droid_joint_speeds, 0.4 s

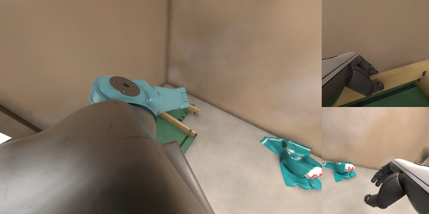R joints -1 43 -4 120 34 -39 36, 491 -271 154, 39 40 -83, 92 -9 39, 34, tips 15 22 124, 21 71 125, 4 71 125. L joints 62 22 146 130 11 -83 -44, 55 585 78, 49 32 -81, 52 -85 -2, 6, tips 15 -34 125, 22 -54 127, 4 -56 125. Torso joints 350. Base. Head 69 48. Camera 82 73 607, 24 63 -74, 93 -36 0

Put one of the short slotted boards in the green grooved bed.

[0.00, 0.00, 0.00, 0.00, 0.00, 0.00, 0.00, 0.65, 0.000, 0.000, 0.000, 0.000, 0.000, 0.000, 0.000, 0.000, 0.000, -0.12, -0.14, 0.00, -0.08, 0.09, 0.11, 0.13, 1.00, 0.000, 0.000, 0.000, 0.000, 0.000, 0.000, 0.000, 0.000, 0.000, 0.001, 0.000, 0.000, 0.000, 0.00, 0.00]
